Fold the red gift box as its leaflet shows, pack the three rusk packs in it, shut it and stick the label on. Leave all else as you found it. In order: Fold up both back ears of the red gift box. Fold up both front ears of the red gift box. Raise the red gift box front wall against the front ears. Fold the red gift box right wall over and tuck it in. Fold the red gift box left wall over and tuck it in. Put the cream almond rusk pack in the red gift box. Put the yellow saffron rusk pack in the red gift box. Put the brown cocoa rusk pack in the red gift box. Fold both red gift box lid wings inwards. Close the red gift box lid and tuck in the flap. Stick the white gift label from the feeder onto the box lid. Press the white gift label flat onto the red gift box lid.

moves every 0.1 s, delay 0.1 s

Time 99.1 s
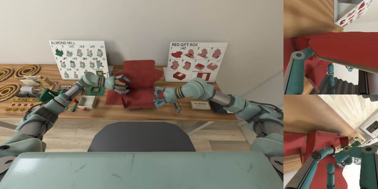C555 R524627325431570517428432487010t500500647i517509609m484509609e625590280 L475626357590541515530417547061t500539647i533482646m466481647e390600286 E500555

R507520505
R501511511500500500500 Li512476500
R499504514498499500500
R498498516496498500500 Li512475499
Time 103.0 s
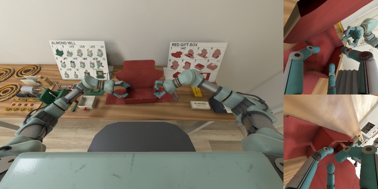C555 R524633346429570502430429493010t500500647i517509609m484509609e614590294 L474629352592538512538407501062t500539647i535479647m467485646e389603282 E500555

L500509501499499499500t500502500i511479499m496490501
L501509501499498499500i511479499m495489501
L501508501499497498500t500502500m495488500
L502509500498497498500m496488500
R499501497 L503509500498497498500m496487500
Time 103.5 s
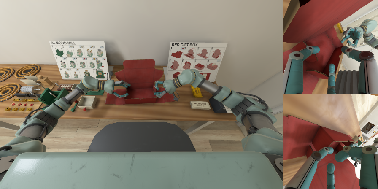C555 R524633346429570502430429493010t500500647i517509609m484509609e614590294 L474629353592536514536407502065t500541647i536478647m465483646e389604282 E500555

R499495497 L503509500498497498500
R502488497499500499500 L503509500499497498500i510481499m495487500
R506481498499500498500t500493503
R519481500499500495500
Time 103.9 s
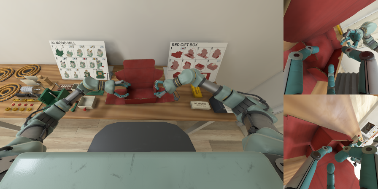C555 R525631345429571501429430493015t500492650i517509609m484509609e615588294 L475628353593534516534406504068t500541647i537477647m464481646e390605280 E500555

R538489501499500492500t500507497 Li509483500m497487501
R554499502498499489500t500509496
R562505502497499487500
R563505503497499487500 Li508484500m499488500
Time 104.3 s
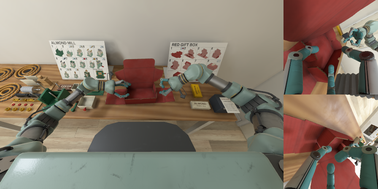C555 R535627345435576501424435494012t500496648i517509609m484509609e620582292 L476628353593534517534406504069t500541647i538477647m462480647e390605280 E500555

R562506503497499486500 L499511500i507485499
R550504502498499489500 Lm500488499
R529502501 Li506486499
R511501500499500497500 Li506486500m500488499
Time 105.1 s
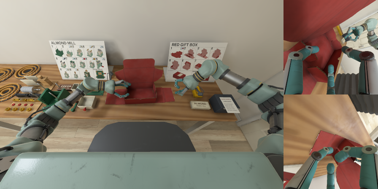C555 R560630346450587497414450495010t500499647i517509609m484509609e626574288 L475628353593534517534406504068t500541647i537478647m464480647e389605281 E500555

R506506508 Li505487500
R518517522 Li505488500
R523531529
R519542525
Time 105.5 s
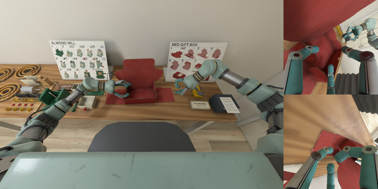C555 R564633351450587497414450495010t500499647i517509609m484509609e624576291 L475628353593534517534406504068t500541647i537478647m465480647e390605281 E500555

R508544515 Li504488500
R501538506 Li504488500
R495525501 Li504488500
R493512499
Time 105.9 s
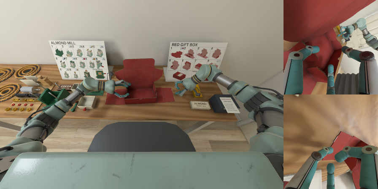C555 R567648356450586496414450495010t500499647i517509609m484509609e619582293 L475629353593534517534406504067t500541647i537478647m465479647e389605280 E500555

R492503499 Li504489500
R491500499
R492498499
R494496500
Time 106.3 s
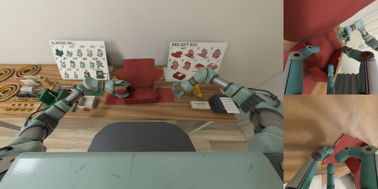C555 R564650356450587497414450495010t500501646i517509609m484509609e618583294 L475629353593534517534406504067t500541647i537478647m465480647e389605280 E500555

R496493500 Li503489500
R497491500 Lm497487499
R496488500 Li503490500
R494483499t500503499
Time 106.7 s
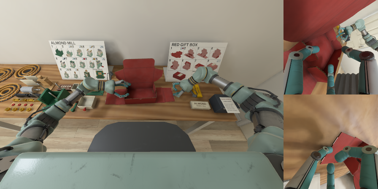C555 R564648356450587497413450495011t500498648i517509609m484509609e618582294 L475629353593534517534406504067t500541647i536479647m465480647e389605280 E500555

R490480499
R487479499t500505498 Lm496486500
R483480499t500507497
R480482499t500508496
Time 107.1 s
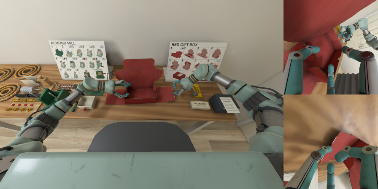C555 R561642356451587497413451495013t500495650i517509609m484509609e619579294 L475629353592534516534406504067t500541647i536479647m465480646e389605280 E500555

R482486499t500508496
R488491499t500507496 Li502491501
Rt500507496
hold
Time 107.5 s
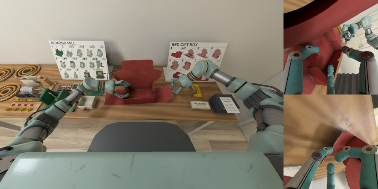C555 R557638356451587497413450495010t500500647i517509609m484509609e619578295 L475629353592534517534406505068t500541647i537478647m464478647e389605280 E500555

Li501492500m498488500
Rt500502498
Rt500500499 Lm498489500
Rt500498501 Li501492500
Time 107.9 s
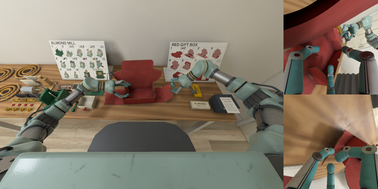C555 R557638355450587497414450495012t500504644i517509609m484509609e619578295 L475629353592534517534406505069t500541647i537478647m463478647e389604280 E500555

Rt500496502 Li501492500m499489500
Rt500497502
Li501492500
Rt500499501 Lm499489500
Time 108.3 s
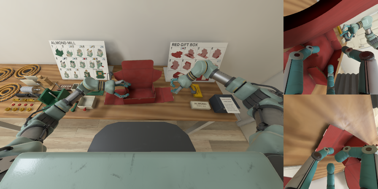C555 R557638355450587497414450495010t500501646i517509609m484509609e619578295 L475629353592534517534406505068t500541647i536479647m464479647e390604280 E500555

R503497500500500501500 Lm499490500
R512495501500499504500
R521497502500499505500 Lm499490499
R528506502 Li501492500
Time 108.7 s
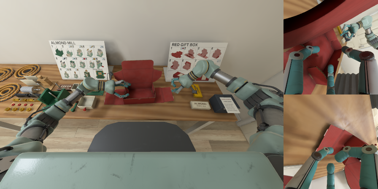C555 R559637356448585496415448494010t500500647i517509609m484509609e619578295 L475629353592534516534406505067t500541647i536479647m464479647e390604280 E500555

R524515502500500500500
R513521501500500497500
R502522500 Li501493500
R496522499500500497500
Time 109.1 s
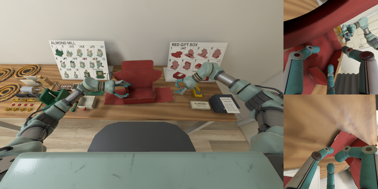C555 R566643356448585496415448494010t500500647i517509609m484509609e620580293 L475629353592535517534406505067t500541647i536479647m465479647e389604280 E500555

R496518499500500497500
R497511499
hold
Lm498490500
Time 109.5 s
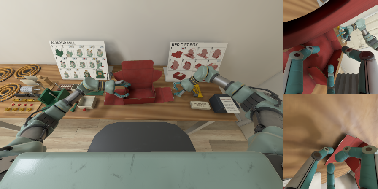C555 R565648356450587496414450494010t500500647i517509609m484509609e618582294 L475629353592534516534406505066t500541647i536479647m465479647e390604280 E500555

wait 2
Lm497490500
hold
R499499500
hold
Lm497489500
hold
R499498500
hold
Lt500504500i505491500m494487499
L500508498500500499500t500506500i508489500m492486499
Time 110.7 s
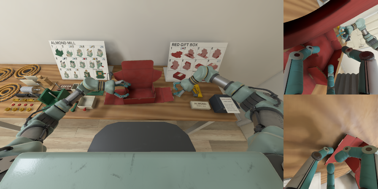C555 R565648356450587496414450494010t500500647i517509609m484509609e618582294 L475629353592534516534406505067t500542647i536479647m464479647e390604280 E500555

L500508498499500497500i508489500m491485499
L499508498499500496500i508489500m492486499
L498508498499500496500i507489500m493486499
Li506488500
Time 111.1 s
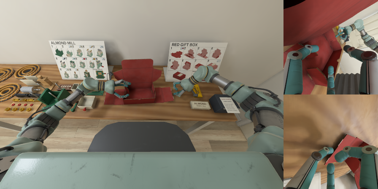C555 R565648356450587496414450494010t500500647i517509609m484509609e618582294 L475628353593532516532405506077t500547647i540479646m459477646e390605280 E500555

hold
Li505487500
Lm498489500
hold
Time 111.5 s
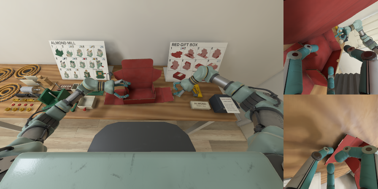C555 R565648357450587496414450494010t500500647i517509609m484509609e618582294 L475628353594531516530405506080t500547647i541478647m456475647e390605280 E500555

Li505487500m499490500
Lm500490499
R499500499 Li504486500m501490499
R498502499 Lm502491499
R496505498500501500500
R494505498 Li504485499m502491499
R493503498
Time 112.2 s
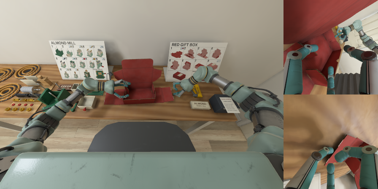C555 R564649356450587496414450495010t500500647i517509609m484509609e618583294 L475628353594531516530405506079t500547647i541478647m458476647e390605280 E500555

R493500500 Li503485499m502491500
R493499500
R495496500 Li504485499
R496492499500500501500 Li504484499
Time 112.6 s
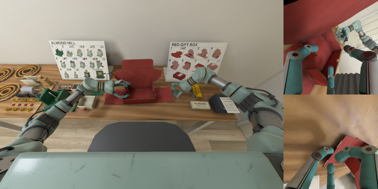C555 R562650356450587497414450495010t500501646i517509609m484509609e617583295 L475628353594531516530405506077t500547647i540478647m459476647e390605280 E500555

R497488499500500502500
R497487500500500504500 Lm501491499
R496488500500500506500
R495489500500500507500
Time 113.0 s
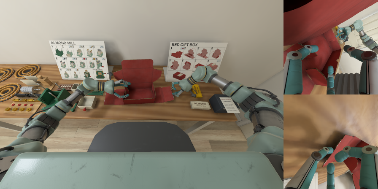C555 R561646356448585497415447495010t500500647i517509609m484509609e618582294 L475628353594531516530405506077t500547647i540477646m460476647e390605280 E500555

R493490499500500508500 Li505484500
R492490499499500508500 Lm500491500
R491492499499500507500
R491493499499500506500 Li505483499m499492500
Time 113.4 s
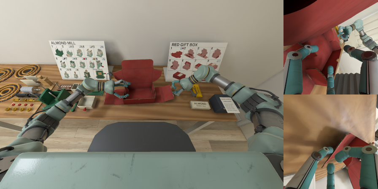C555 R559643356440580496420440495010t500499647i517509609m484509609e618583293 L475628353594531516530405506077t500547647i540477647m460476647e390605280 E500555

R492496499500500505500
Li506483499
R498499500
Rt500502499
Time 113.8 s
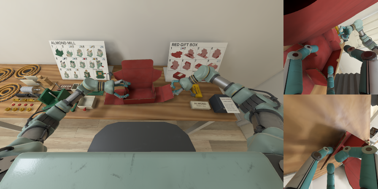C555 R557642356436576496424435495010t500499647i517509609m484509609e618584293 L475628353594531516530405505077t500547647i540477647m460476647e390605280 E500555

Lm499492500
R498498500500500501500
R495490499499500510500
R490480499499500520500
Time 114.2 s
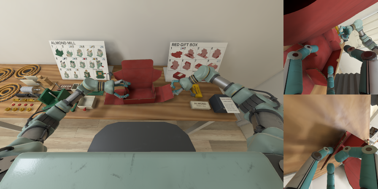C555 R556641356434575496426433496010t500500647i517509609m484509609e618584293 L475628353594531516530405505077t500547647i540477647m460476647e390605280 E500555

R486472499499500526500
R483470499499500524500 Lm499493499
R479471499499500520500 Li506482499
R476473499499500516500 L499510499499499499500m499493499
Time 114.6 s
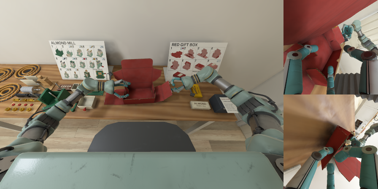C555 R551631355415553495447415497010t500500647i517509609m484509609e617588291 L475628353594531516530405505078t500547647i541477647m459476647e390605280 E500555

R471476498499500511500
R469480498499500508500 Lm500493500
R476487498 Lm500493500
R487493499500500502500
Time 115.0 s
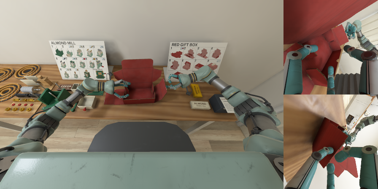C555 R541623355410542494458409498010t500500646i517509609m484509609e615590292 L475628353594530516530405505078t500547647i541477647m459476646e390606280 E500555

hold
R499499500 Lm501493500
hold
Li505482498
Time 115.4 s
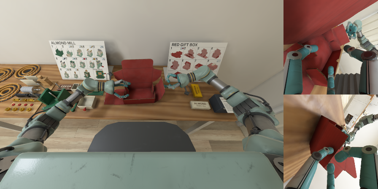C555 R540623355410542494458409498010t500500646i517509609m484509609e615590292 L475628353594530516530405505078t500547647i541477647m459477646e390606280 E500555

hold
Lm501493500
R498500501
Li506481499
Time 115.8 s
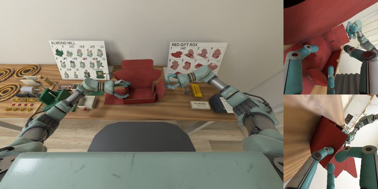C555 R540623355410542494458409498010t500501646i517509609m484509609e615590292 L475628353594530516530405505077t500547647i540477646m459477647e390606280 E500555

hold
Rt500499501
hold
Li507481499m501492500
hold
Rt500499500 L499509501
L499509502
hold
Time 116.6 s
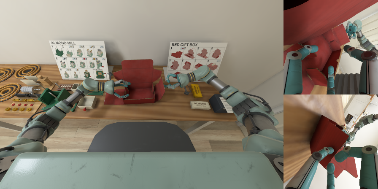C555 R540623355410542494458409498010t500500647i517509609m484509609e615590292 L475628353594530516530405505077t500547647i540477646m460476647e390606280 E500555

R498499499501499500500
R489500499510495501500 Li508481499
R478500499522489501500
R471502500534484502500 Lm500494500
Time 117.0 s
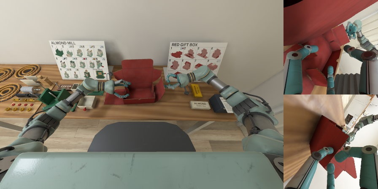C555 R540623355409542494458409495010t500500647i517509609m484509609e615590292 L475628353594530516530405505077t500547647i540477646m460476647e390606280 E500555

R472502500540481501500
R475503500544480502500
R478503499546479501500t500499501
R481504500546478501500 Li508480499
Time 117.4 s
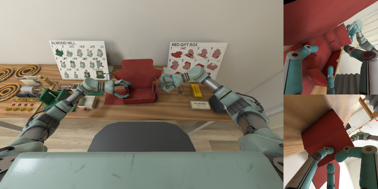C555 R529624355410543494469426441010t500500646i517509609m484509609e610594294 L475628353594530516530405505078t500547647i540477647m459476647e390606280 E500555

R483504500547477501500 Lm500495499
R485505500546477501500
R485506500544478501500
R484508499536482501500 Lm500495500
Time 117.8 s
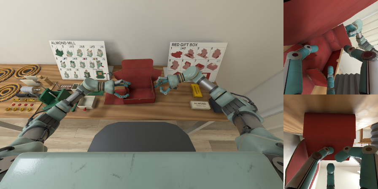C555 R524626355411545494488464408010t500500647i517509609m484509609e608595295 L475628353594530516530405505077t500547647i540477647m460476646e390606280 E500555

R483510499525487500500
R482513499514493497500
R482514499506497493500t500497502 Lm500496500
R485512499502499487500t500496502
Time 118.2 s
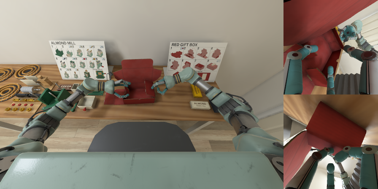C555 R519629355412547494506499400011t500502646i517509609m484509609e604597297 L475628353594530516530405505078t500547647i540477647m460476646e390606280 E500555

R489510499501500481500
R494507499501500476500t500496502 Li508480499
R497505500501500476500
R499503500501501482500
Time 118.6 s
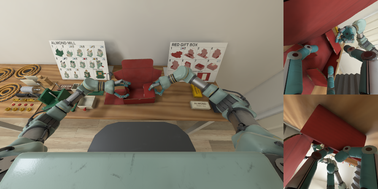C555 R516633354425566495507500400010t500500647i517509609m484509609e603591303 L475628353594530516530405505077t500547647i540477647m460476646e390606280 E500555

hold
hold
Rt500498501 Li509480498m500496501
hold
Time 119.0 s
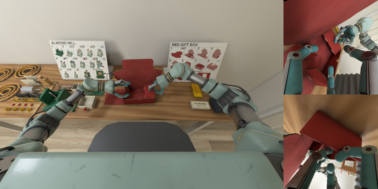C555 R516634354433574496506500400010t500499647i517509609m484509609e602589305 L475628353594530516530405505077t500547647i540477647m460477646e391606280 E500555

hold
Lm501496500
R499500501500500498500t500499501
R499501501500499490500
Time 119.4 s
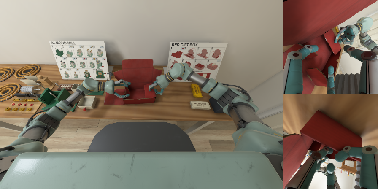C555 R516634355433574496506500400010t500499647i517509609m484509609e602588305 L475628353594530516530405505078t500547647i540477647m459476647e391606280 E500555

R499502501501499483500 Li509480497m501496499
R499503500501499478500
R500505500501500477500 Lm501496499
R501505500501500476500t500498500
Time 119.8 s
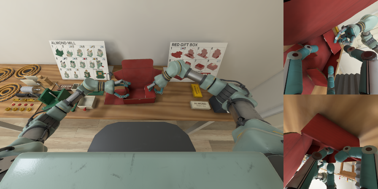C555 R516635355449586496507500400010t500500647i517509609m484509609e598582311 L475628353594530516530405505077t500547647i540477646m460477647e391606280 E500555

R501505500502500476500
R501505500502500476500 Lm500495500
R501506501502500476500 Li510479498
R502507501501500476500t500499501
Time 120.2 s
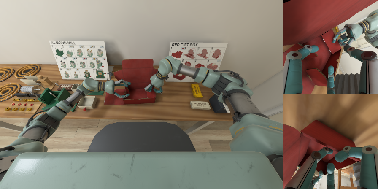C555 R517638355475597498507500400010t500500646i517509609m484509609e589574318 L476628353594530516529405505076t500547647i539477646m460477646e391606280 E500555

R501508500501500476500 Li511479498
R501508500501500477500 Lm500494500
R501507499501500479500
R502504500501500486500
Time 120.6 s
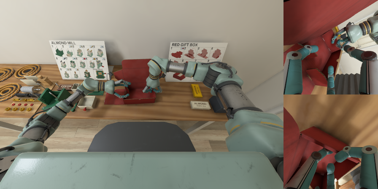C555 R518640355500600500507500400010t500500646i517509609m484509609e579569323 L476628353594530516529405505077t500547647i540477646m460477646e391606280 E500555

hold
Rt500497502 Li512479498m499494500
Lm498494501
Li512478499
